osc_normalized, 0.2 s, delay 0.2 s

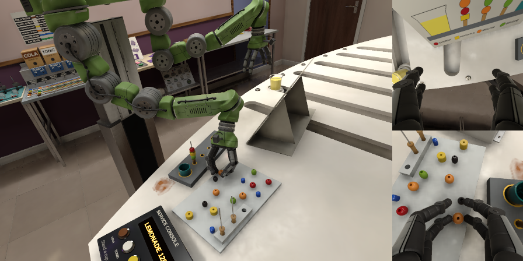R 536 -106 34, 7 -54 -84, -99 -13 0, 21, tips 18 -18 147, 18 19 146, -18 20 146, -18 -19 147. L 448 442 241, 0 0 -100, -28 -96 0, 126, tips 18 74 147, 18 -74 147, -18 -74 147, -18 74 147. Base. Camera 881 -604 595, -55 65 -52, 80 58 -14

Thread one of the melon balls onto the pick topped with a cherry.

[-0.015, -0.005, 0.135, 0.000, 0.000, 0.000, 0.81, 0.000, -0.007, 0.012, 0.000, -0.001, 0.005, 0.000, -0.005, 0.002, 0.000, -0.007, 0.008, 0.000, 0.000, 0.000, 0.000, 0.000, 0.000, -1.00, 0.000, 0.000, 0.000, 0.000, 0.000, 0.000, 0.000, 0.000, 0.000, 0.000, 0.000, 0.000, 0.000, 0.000, 0.000]
